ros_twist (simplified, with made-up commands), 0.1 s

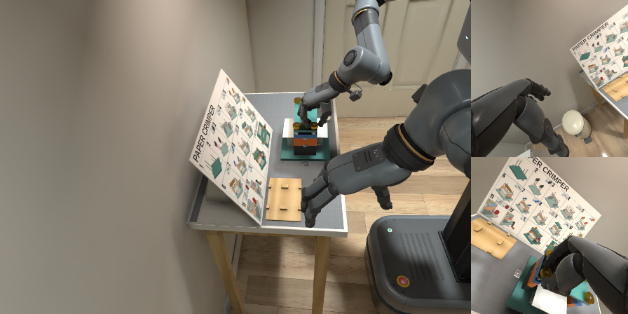R 496 -44 943, 3 0 -100, 99 -15 3, 19, tips 14 28 124, 25 64 125, 6 63 125, -14 43 57. L 479 428 1158, 0 -1 -100, -100 -1 0, 96, tips 17 13 122, 29 -106 123, 6 -107 125, -18 -107 121. Base. Camera 563 774 1609, 17 -70 -69, -99 -10 -14

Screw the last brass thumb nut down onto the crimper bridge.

right_twist: {linear: {x: 0.000, y: 0.000, z: 0.000}, angular: {x: 0.00, y: 0.00, z: 0.00}}
right_gripper: {position: 0.021}
right_thumb: {thumb_x: 0.002, thumb_y: -0.009, thumb_z: -0.010}
right_index: {index_x: 0.002, index_y: 0.016, index_z: -0.009}
right_middle: {middle_x: 0.000, middle_y: 0.014, middle_z: -0.001}
right_ring: {ring_x: 0.000, ring_y: 0.000, ring_z: 0.000}
left_twist: {linear: {x: 0.000, y: 0.000, z: 0.000}, angular: {x: 0.00, y: 0.00, z: 0.00}}
left_gripper: {position: 0.096}
left_thumb: {thumb_x: 0.000, thumb_y: 0.000, thumb_z: 0.000}
left_index: {index_x: 0.000, index_y: 0.000, index_z: 0.000}
left_middle: {middle_x: 0.000, middle_y: 0.000, middle_z: 0.000}
left_ring: {ring_x: 0.000, ring_y: 0.000, ring_z: 0.000}
cmd_vel: {linear: {x: 0.000, y: 0.000}, angular: {z: -0.01}}
